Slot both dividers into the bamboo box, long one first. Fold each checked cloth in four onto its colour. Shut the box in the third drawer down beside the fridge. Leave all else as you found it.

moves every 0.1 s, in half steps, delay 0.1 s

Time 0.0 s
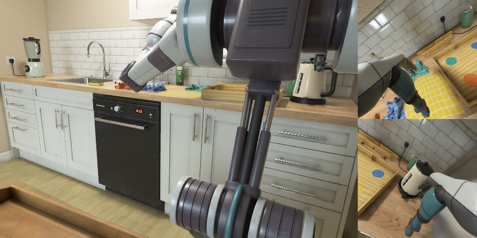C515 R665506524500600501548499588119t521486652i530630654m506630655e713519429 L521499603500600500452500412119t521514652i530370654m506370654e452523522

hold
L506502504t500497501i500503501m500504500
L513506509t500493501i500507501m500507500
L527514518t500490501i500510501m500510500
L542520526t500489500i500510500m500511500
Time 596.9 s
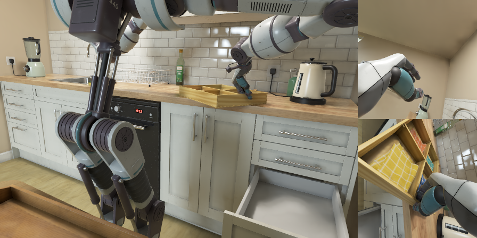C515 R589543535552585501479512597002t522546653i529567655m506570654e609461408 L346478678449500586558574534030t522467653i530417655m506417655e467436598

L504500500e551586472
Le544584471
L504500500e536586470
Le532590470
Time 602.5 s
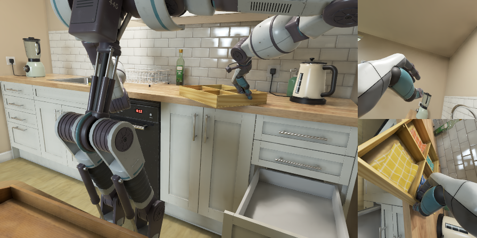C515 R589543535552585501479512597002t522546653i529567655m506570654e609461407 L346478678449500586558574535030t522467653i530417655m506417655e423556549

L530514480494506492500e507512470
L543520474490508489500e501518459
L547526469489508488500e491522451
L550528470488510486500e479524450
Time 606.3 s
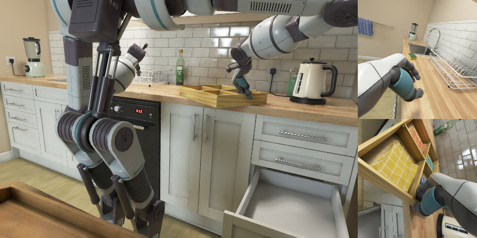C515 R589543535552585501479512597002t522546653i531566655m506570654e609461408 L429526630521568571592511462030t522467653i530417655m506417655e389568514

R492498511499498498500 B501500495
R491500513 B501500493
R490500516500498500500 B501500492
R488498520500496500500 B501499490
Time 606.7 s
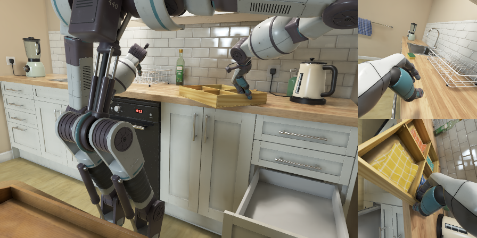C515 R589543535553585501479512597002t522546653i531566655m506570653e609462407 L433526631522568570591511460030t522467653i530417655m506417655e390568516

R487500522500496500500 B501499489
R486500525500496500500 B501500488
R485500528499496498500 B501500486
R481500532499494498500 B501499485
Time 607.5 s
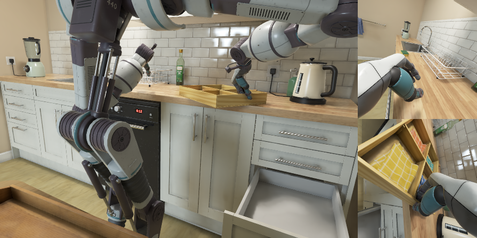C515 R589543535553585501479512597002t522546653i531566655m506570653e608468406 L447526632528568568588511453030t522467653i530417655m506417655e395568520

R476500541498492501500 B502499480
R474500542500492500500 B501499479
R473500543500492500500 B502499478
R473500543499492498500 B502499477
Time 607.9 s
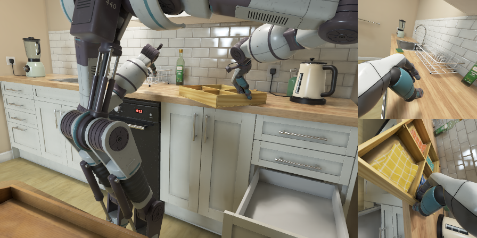C515 R589543535552585501478512597002t522546653i531566655m506570653e607474404 L459526632532568566584511447030t522467653i530417655m506417655e401568524

R472500546499492498500 B502500477
R472500546500492500500 B502500476
R470500547500490500500e511514548 B502499476
R470500547500490500500 B502499476
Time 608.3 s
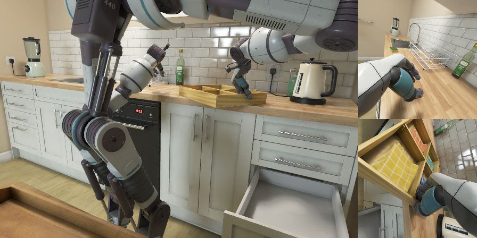C515 R589543535552585501479512597002t522546653i531566655m506570653e605478403 L471526631537568564580511441030t522467653i530417655m506417655e406568528

R470500547500490500500 B502499475
R471500549500492500500 B502499475
R471500549500492500500 B502499475
R470500547500490500500 B502499476
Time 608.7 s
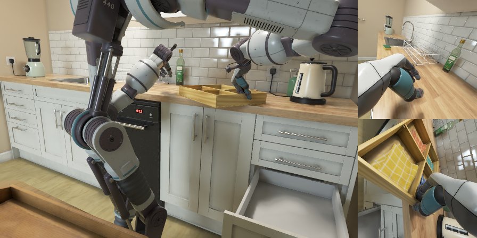C515 R589543536552585501478512597002t522546653i531566655m506570653e604481403 L483526629541568561576511436030t522467653i530417655m506417655e410568531

R470500547500490500500 B502499476
R470500547499490498500 B502499476
R472500546499492498500e510510551 B502500476
R472500546500492500500e509506549 B502500477
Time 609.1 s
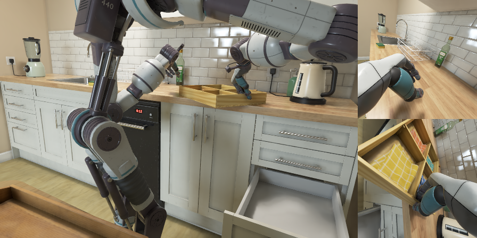C515 R588543536553585501478512597001t522546653i531566655m506570653e602485402 L496526627546568558571511431030t522467653i530417655m506417655e416568534

R474500545500492500500 B502499477
R473502543500492500500 B502499478
R475502540500492500500 B502499479
R477500539500492500500 B501499480
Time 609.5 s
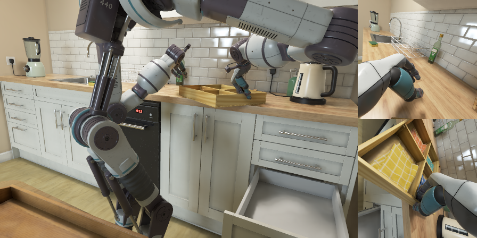C515 R588543536553585501478512597001t522546653i531566655m506570653e600487402 L508526624549568555566511426030t522467653i530417655m506417655e421568536

R478502536500492500500 B501499480
R477502534500494500500 B501500481
R479502533500494500500 B502500483
R481502530500494500500 B502500484
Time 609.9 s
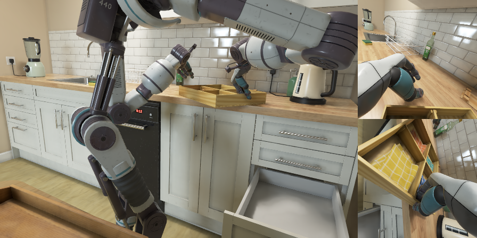C515 R588543536552585502478512597001t522546653i531566655m506570653e598489401 L518526620553568552562511422030t522467653i530417655m506417655e426568538

R481502530500494500500e507500532 B501499485
R484502526499496498500 B501499486
R485502523499496498500 B501500488
R488502520498496501500 B501500489
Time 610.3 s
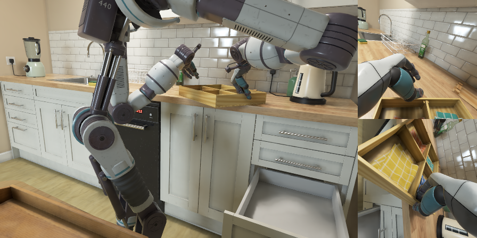C515 R588543536553585502478512597001t522546653i531566655m506570653e597489401 L525526617555568549558511419030t522467653i530417655m506417655e430568539

R489500519 B501500490
R490502516500498500500 B501499492
R493502513 B500500493
R494502510500498500500 B500500495
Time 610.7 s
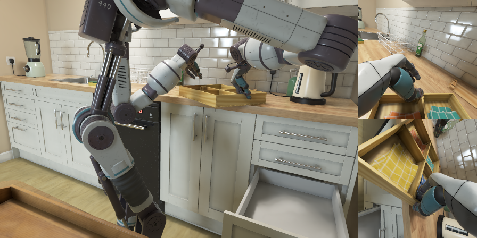C515 R588543536552585501478512597001t522546653i531566655m506570653e596490400 L530526615556568547556511418030t522467653i530417655m506417655e433568540

R496502506 B500500496
R497502504
hold
hold
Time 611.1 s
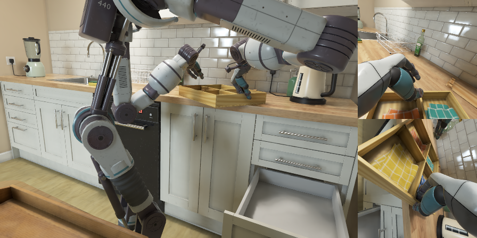C515 R588543536552585502478512597001t522546653i531566655m506570653e595491400 L532526614557568547555511417030t522467653i530417655m506417655e433568540

R500500500500498500500 L498504501
L499510503
R500500500500498500500 L497518504500502500500e478498509
R500500500499496498500 L498524505e466496517
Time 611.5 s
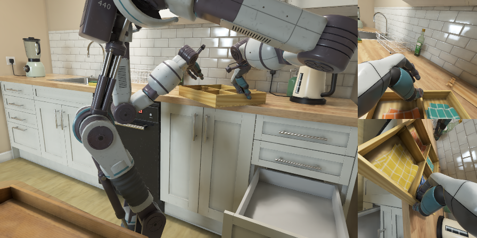C515 R588543536552585503476511597001t522546653i531566655m506570653e595490400 L532527614557568547555511417030t522467653i530417655m506417655e433568540

R500500500499494498500t506531487i499485494 L496530506500502500500e464496509
R500500500500492500500 L496532506499502498500
R499500498500492500500 L497532504
R499502498500494500500 L497530504500502500500
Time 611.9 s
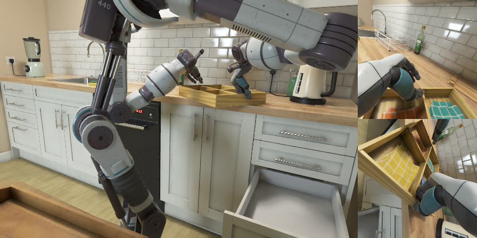C515 R588542536552585506471511595001t523546653i532567655m506569653e595489398 L531534615558567546553511416030t522467653i530417655m506417655e425567541

R500502500500494500500t505528488i498487494m500495498 L499532503
R498502501499494498500t505529488i498486494m500494498 L498532501
R498502501497494499500t505531486i498485493 L499530498
R500502500498494501500 L500526500
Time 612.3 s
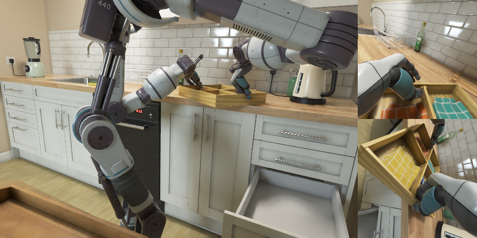C515 R588543536553585508467512594001t523546653i531567655m505569653e595489397 L531540615558567545553511416030t522467653i530417655m506417655e421567539

R500502500500494500500 L501520502
L500514500
L500508500
hold
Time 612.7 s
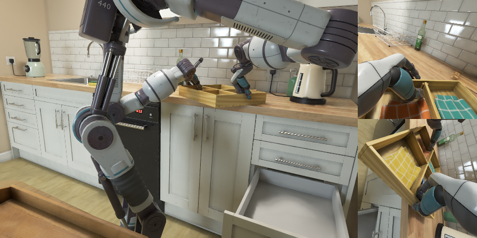C515 R589543536552585510464512593000t524547653i531568655m505568653e596488397 L531544615558567545553511416030t522467653i530417655m506417655e419567538

hold
Rt504530487
Lt500497500i500502500m500502500
Lt500494500i500505500m500506500
Li500506500
Lt500495500i500506500m500506500
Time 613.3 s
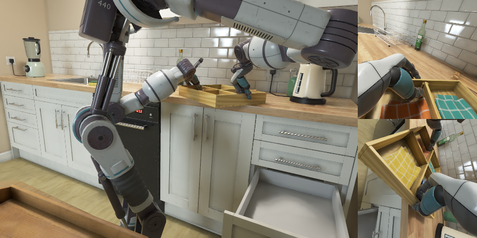C515 R589543536552585509464512593000t524547653i531567655m505568653e596488397 L531544615558567545553511416023t522463653i530420655m506420655e419567537

Lt500495500i500506500m500506500
Lt500495500i500506500m500506500
Lt500495500i500506500m500506500
Lt500495500i500501500m500501500
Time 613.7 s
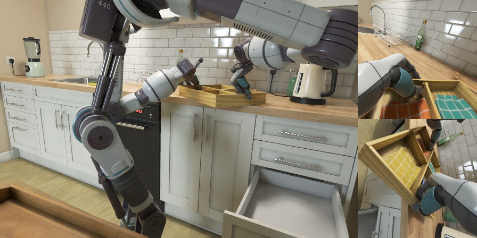C515 R589543536552585509464512593000t524547653i531567655m505568653e596488397 L531544615558567545553511416010t522457653i530427655m506427655e419567537

Rt503530487i498483493 Lt499495500i500500499m500500499
Lt499495500
Lt500495499
Li500504499m500503499
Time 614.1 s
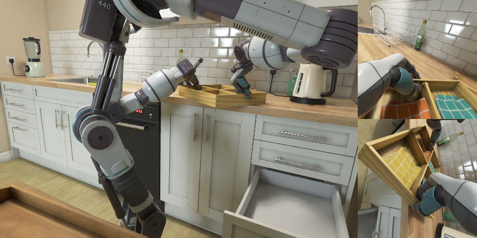C515 R589543536552585509464512593000t524547653i531567655m505568653e596488397 L531544615558567545553511416004t521451654i530426655m505427655e419567538

Lt501488495i500511497m501506498
Lt503479491i499517494m501510496
Lt503475489i499519493m501510496
Lm500510496
hold
hold
hold
hold
Rt502530487m501494497
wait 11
R498498501 L499496498
R498496501 L499494498
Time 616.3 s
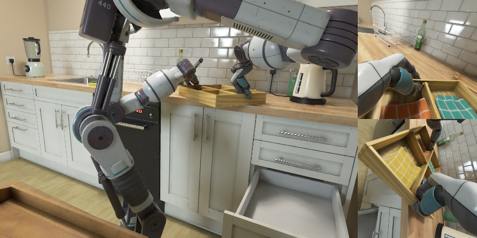C515 R589543536552585509464512593000t523547653i531567655m506568653e596488397 L531544616558567545553511416000t521449652i530429655m505429654e419567538

R498492501 L499490498
R498486501 L499486498
R498480501 L499482498
R498480501 L499480498
